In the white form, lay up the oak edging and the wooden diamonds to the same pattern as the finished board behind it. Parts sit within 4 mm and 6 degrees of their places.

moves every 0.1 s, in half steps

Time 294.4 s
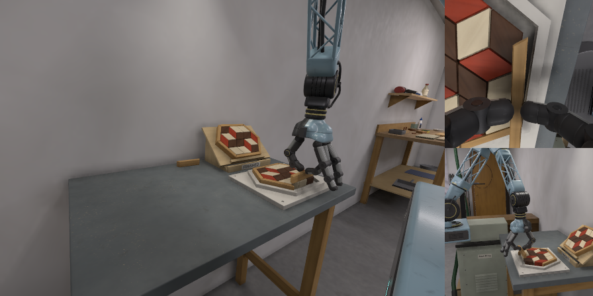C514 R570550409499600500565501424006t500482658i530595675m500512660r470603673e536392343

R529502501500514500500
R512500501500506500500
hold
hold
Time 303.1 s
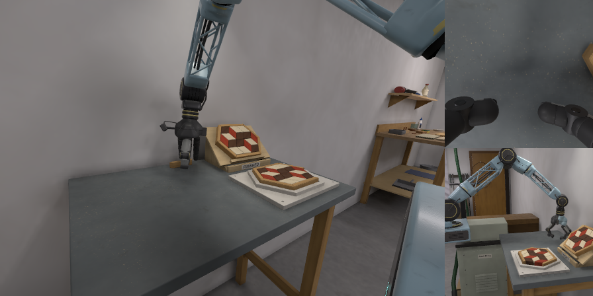C514 R469559431496599487493513599040t500467657i530625657m500530660r470625657e509418357

R501468502
R500490500
hold
hold
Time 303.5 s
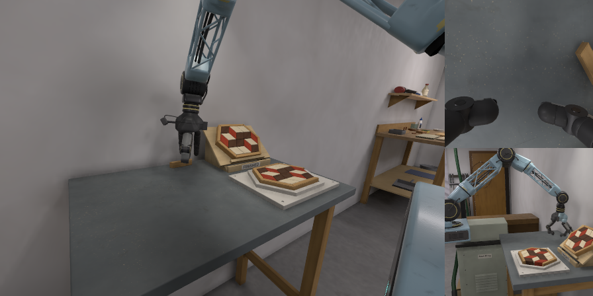C514 R469555432496599487493512599040t500467657i530625657m500530660r470625657e510417356

R500492500t500499501m500502500
R502484499502498500500t500496503m500505502e500492490
R506474493501494502500t500492507m500508507e506482483
R512468486503486503500t500489512m500508510e517470481
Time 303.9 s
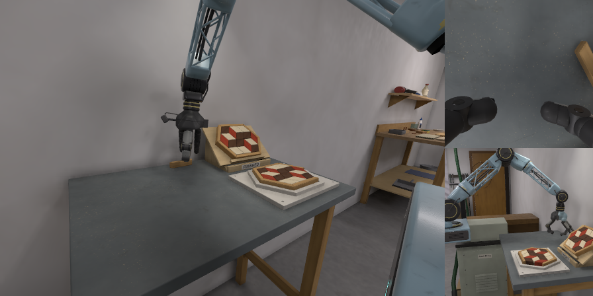C514 R469552431495599488491512599048t500463660i530625657m500535663r470625657e511415354

R520472478507472504500t500488515m500511515
R528480470509460506500t500488512m500510511
R536488461512450509500t500489507m500511507
R541494458515446508500t500489502m500511502
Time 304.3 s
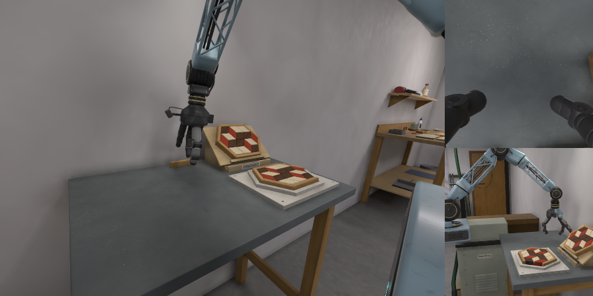C514 R474547426494599492468505595075t500450675i530625657m500548677r470625657e519405349

R542498463515444506500t500490500m500511501
R533500473515442506500t500489499m500511500
R511500507516442504500t500489499m500511500
R485498536516444504500t500490499m500511499
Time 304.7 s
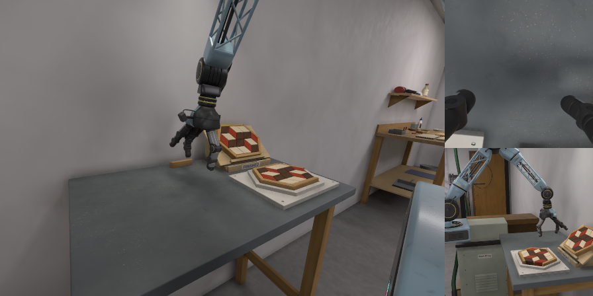C514 R481547421489599502427491568104t500435676i530625657m500562678r470625657e529397347

R469502550516444502500
R469502552516444500500t500496500m500504500
R469498550518444500500
R467498550518444500500
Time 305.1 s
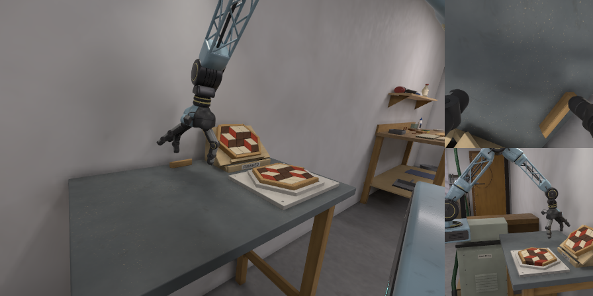C514 R474547432486599509406484529118t500429676i530625657m500570678r470625657e531401353

R470502548521444499500
R470502548521444497500
R468502548521446497500
R468506548521446497500
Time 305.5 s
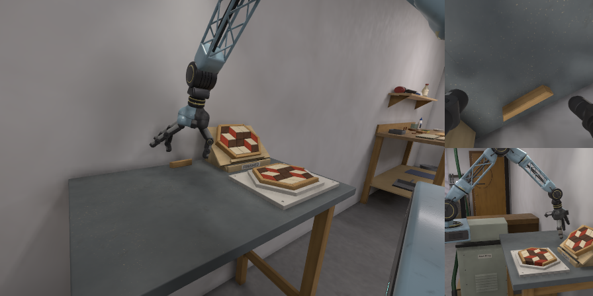C514 R468547441484597515402485490119t500428676i530625657m500570678r470625657e532405360

R468508548522446495500e498524526
R470510546522448493500e494526525
R474510539520456494500e496522524
R482510531515466495500
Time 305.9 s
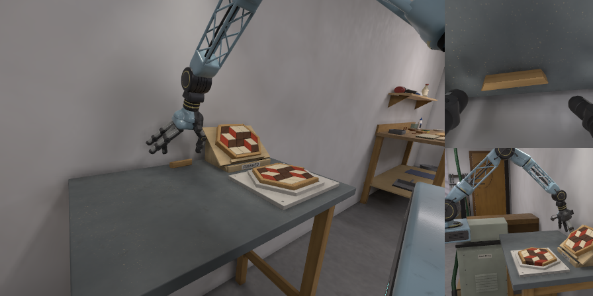C514 R461549452480595523414494450119t500428676i530625657m500570678r470625657e531410366

R489506520511476496500
R493506511507486498500
hold
R498500501
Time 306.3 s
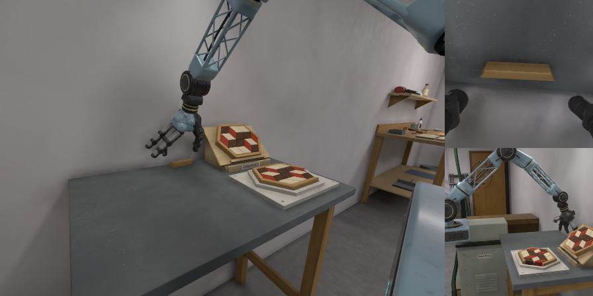C514 R459551456479594526423500436119t500428676i530625657m500570678r470625657e531412368

hold
hold
R504516499
R507534498500498500500
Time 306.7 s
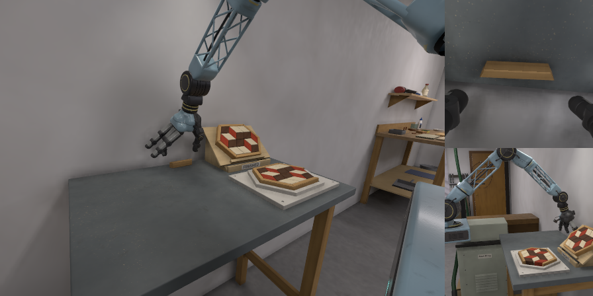C514 R459552456478594526423500437119t500428676i530625657m500570678r470625657e531413369

R506546499
R502544500
R500532498
R500516498
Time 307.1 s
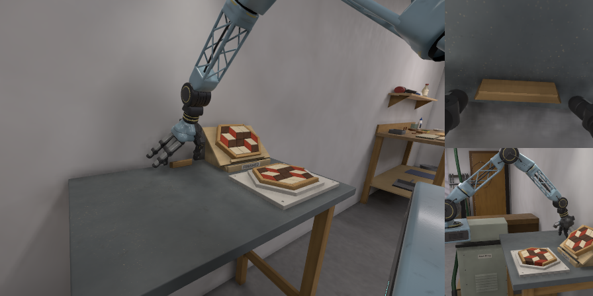C514 R460561456478594526423500436119t500428676i530625657m500570678r470625657e530417372

R500504500
hold
hold
hold
Rt500505500m500499500
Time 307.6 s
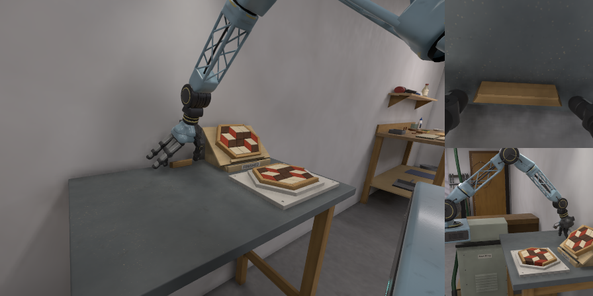C514 R460561456478594526423500436119t500428676i530625657m500570678r470625657e529417372

Rt500508500m500495500
Rt500511500m500492500
Rt500510500m500490500
Rm500489500
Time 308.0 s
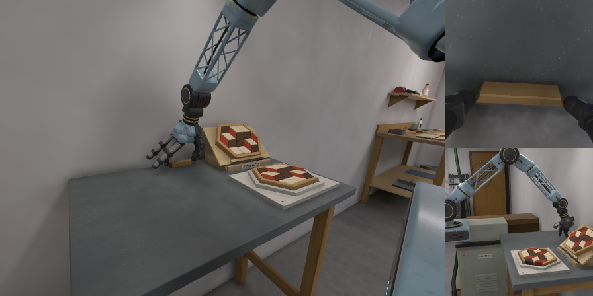C514 R460561456478594526423500436103t500437676i530625657m500564678r470625657e530417372

Rt500494500m500498500
Rt500497501i500497503m500494501r500497503
Rt500501501i500493506m500491501r500493506
Ri500493506m500491500r500493506
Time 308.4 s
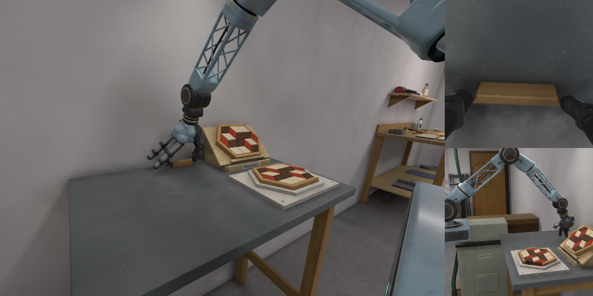C514 R460561456478594526423500436102t500434676i530621661m500559679r470620661e529417372

R500494500t500508500i500492506m500490500r500492506
R500484500t500508500i500492506m500490500r500492506
R502466499t500509500i500492506r500492506
R506454493500502500500t500508500i500492505m500490500r500492505
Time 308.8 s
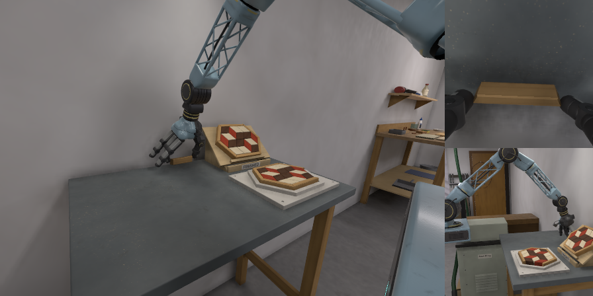C514 R460556455478594526423500436101t500435676i530611668m500559678r470611668e531415371

R519454472500518500500i500492505r500492505
R533466448498534500500i500492505m500489500r500492505
R543482430498542500500i500492505r500492505
R548500427499546498500
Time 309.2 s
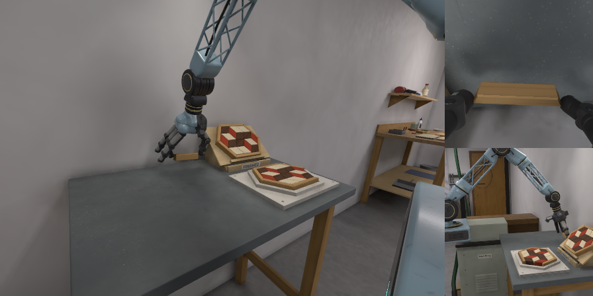C514 R468551444485594530410499457101t500435676i530602674m500559678r470602674e528405358

R545512433500544498500e462474429
R536516443500538498500e465484442
R530514460500528498500e468494455
R516510475500516500500e474498469
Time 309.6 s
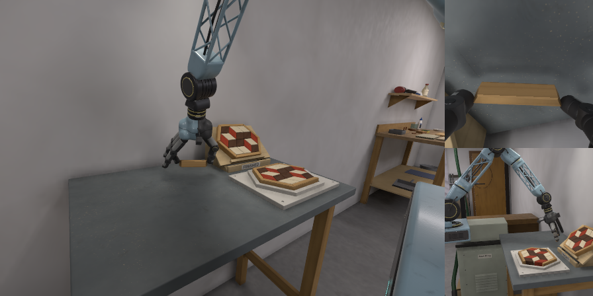C514 R475553434493594533402500480101t500435676i530599675m500559678r470599675e521401345

R508506485500508500500e485500484
Re493500494
hold
R500500500500500498500
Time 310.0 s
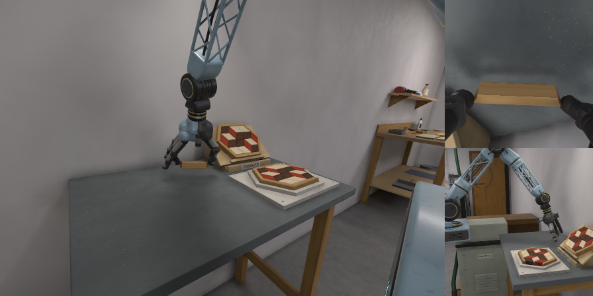C514 R476554432494594534401500484101t500435676i530599675m500559678r470599675e519401343

hold
hold
R502514500499500504500
R502528500500500510500t500506500i500500499m500490499r500501499
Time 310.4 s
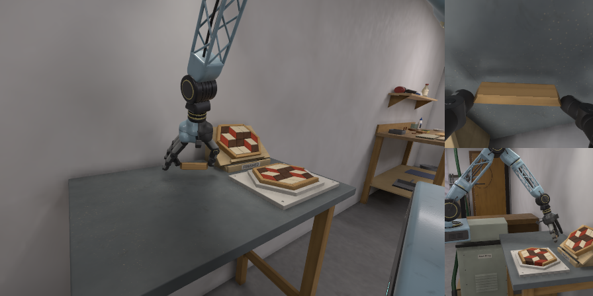C514 R476556432493594534401498484101t500435676i530599675m500559678r470599675e519402344

R502532500t500505500i500501499m500491500
R502526500m500492500r500502498
R498518500t500504500r500501499
R500512500i500502499r500502499
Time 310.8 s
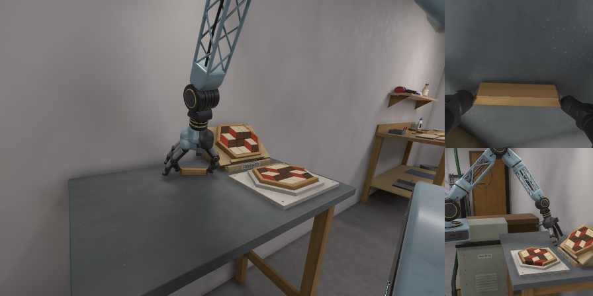C514 R476561432491594534401496484101t500435676i530600674m500560678r470600674e519404347

R500504500i500503498m500493500r500503498
Ri500504497r500503498
Rt500504501i500504498r500503498
Ri500504498r500503498
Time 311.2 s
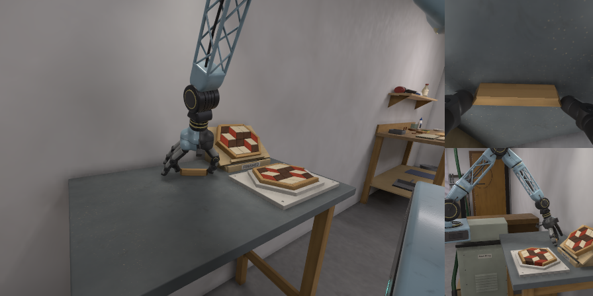C514 R476561432490594534401496484102t500435676i530604672m500560678r470604672e518404347

Rt500505500i500502499m500495500r500502499
Rt500502500i500498501m500499500r500499500
Rt500500499m500501500r500498501
Rt500498500i500498501m500501500
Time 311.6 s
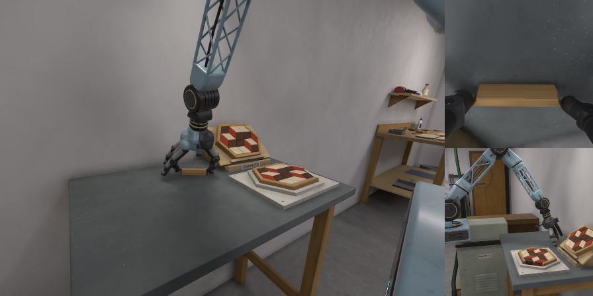C514 R476561432491594534401496484103t500434676i530604672m500561678r470604671e518404347

Rt500497500m500501500
Rm500501500
Rt500497501
Rt500497500i500507496m500503500r500507496
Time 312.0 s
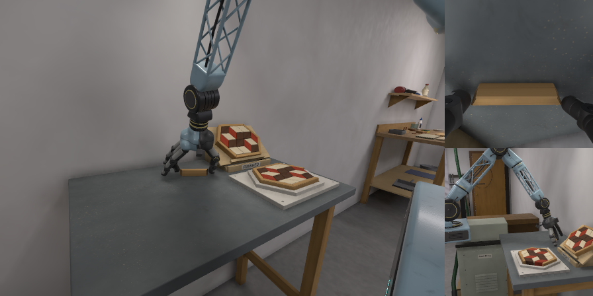C514 R476562432490594534401496484107t500431676i530604672m500561678r470603672e518404348

Rt500494500i500514491m500507500r500514491
Ri500516489m500508500r500516489
Ri500513490r500513491
Ri500508493r500508494
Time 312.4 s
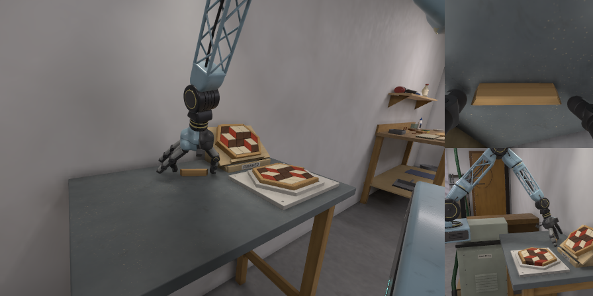C514 R476561432490594534401496484120t500426676i530620660m500569678r470622660e518404348

Rt500500499i500505496r500505496
Rt500501500
Rt500502500i500501499r500503497
R500492500
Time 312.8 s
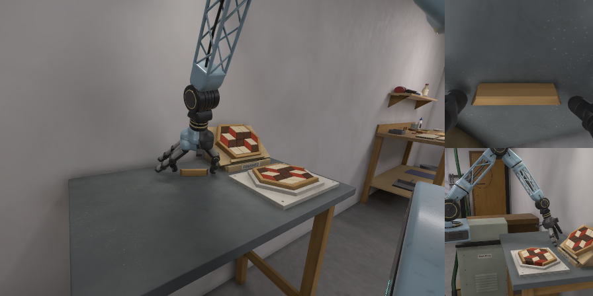C514 R476561432490594534401496484119t500427676i530623658m500569678r470622659e518404348

R500482500i500501499
R500470500i500503497r500504497
R500462500i500505496
R502462500r500502498
